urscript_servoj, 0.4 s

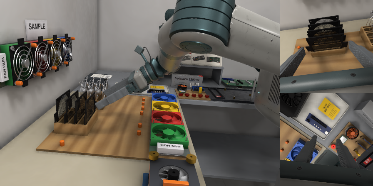R joints 102 76 -79 115 -77 109 -78, 464 -461 176, 0 0 -100, -87 -50 0, 56. L joints 108 20 -114 115 -139 79 -70, 715 47 124, 83 2 -56, 3 -100 0, 128. Torso joints 548. Base. Camera 555 778 385, 5 -95 -30, -100 -7 6
servoj([1.7861, 1.3202, -1.3779, 2.0057, -1.3456, 1.9029, -1.3657]) # right
rq_move(143) # right
servoj([1.8818, 0.3412, -1.9895, 2.0133, -2.4313, 1.3824, -1.2173]) # left
rq_move(0) # left
set_torso([0.548])
set_base([0.000, 0.000, 0.0000])

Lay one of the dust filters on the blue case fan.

servoj([1.8702, 0.3528, -2.0063, 2.0177, -2.4972, 1.3677, -1.2136]) # left
set_base([0.000, 0.000, 0.0001])
